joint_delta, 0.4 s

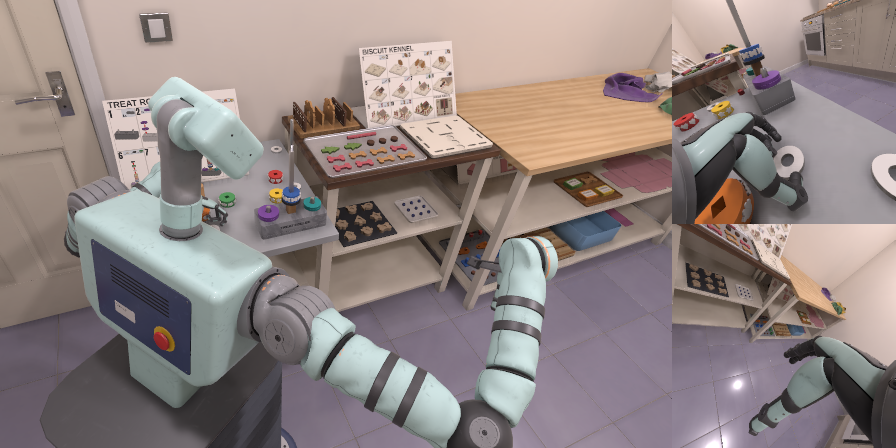R joints -10 84 41 109 110 -90 39, 430 -499 268, 0 0 -100, 100 0 0, 81, tips 13 -10 103, 18 89 104, 3 90 105. L joints 10 41 10 99 113 -99 5, 410 320 16, -27 -36 -89, -79 61 -1, 32, tips 13 -9 92, 13 -70 93, 6 -36 63. Torso joints 188. Base. Camera -288 -478 942, 67 35 -65, 52 -85 8

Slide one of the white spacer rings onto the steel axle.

R501501499500500501500500t500500500i500500500 L498482496477481510469501t500500500i500500500m500499500 B500500500
